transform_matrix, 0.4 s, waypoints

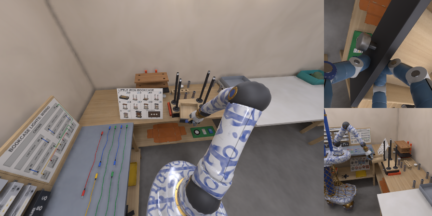R 536 -162 920, 44 -3 -90, 88 -17 44, 7, tips 0 -20 146, 5 6 146, -5 6 146. Base. Head -6 46. Camera 21 143 1609, 69 -7 -72, -10 -100 0
matrix: 0.162 0.883 0.440 0.536 0.986 -0.165 -0.030 -0.162 0.046 0.439 -0.898 0.920; gripper: 0.007; thumb: 0.000 -0.020 0.146; index: 0.005 0.006 0.146; middle: -0.005 0.006 0.146
base: 0.000 0.000 0.000
head: -0.100 0.798

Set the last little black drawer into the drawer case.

matrix: 0.055 0.890 0.452 0.514 0.997 -0.071 0.017 -0.137 0.047 0.450 -0.892 0.804; gripper: 0.040; thumb: 0.000 0.014 0.124; index: -0.030 -0.017 0.107; middle: 0.031 -0.018 0.106
